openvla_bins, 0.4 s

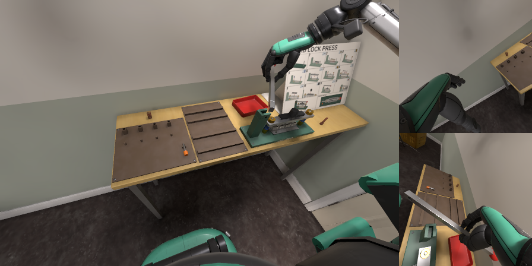R 247 -188 490, -5 63 77, -96 -25 14, 7, tips 15 36 124, 23 57 125, 6 57 125, -10 43 56, -22 42 51. L -425 -7 121, -4 64 77, 31 74 -60, 96, tips 15 12 123, 21 -106 124, 4 -106 125, -13 -107 122, -28 -104 102. Base. Head -18 42. Camera 479, 5 -64 -77

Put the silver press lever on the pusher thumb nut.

170 107 93 126 163 171 0 128 128 128 128 128 128 128 128 128 128 128 128 128 128 128 128 128 128 128 128 128 255 128 128 128 128 128 128 128 128 128 128 128 128 128 128 128 128 128 128 128 128
